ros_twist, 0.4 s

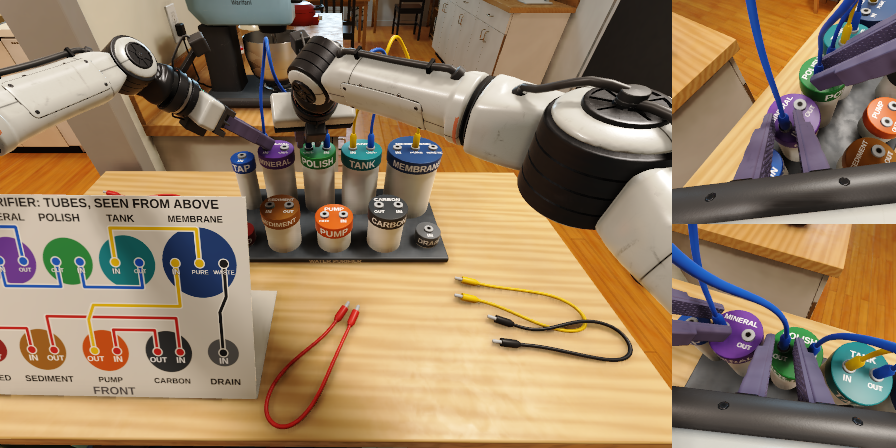R 742 57 195, 68 14 -72, 18 -98 -2, 25. L 749 153 193, 47 -55 -69, -76 -64 0, 25. Base. Head 0 43. Camera 153 0 509, 73 0 -68, 0 -100 0

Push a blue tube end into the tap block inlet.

right_twist: {linear: {x: -0.026, y: -0.005, z: 0.011}, angular: {x: 0.00, y: 0.00, z: 0.00}}
right_gripper: {position: 0.025}
left_twist: {linear: {x: -0.019, y: 0.023, z: 0.011}, angular: {x: 0.00, y: 0.00, z: 0.00}}
left_gripper: {position: 0.025}
cmd_vel: {linear: {x: 0.000, y: 0.000}, angular: {z: 0.000}}
head: {pan: 0.00, tilt: 0.00}
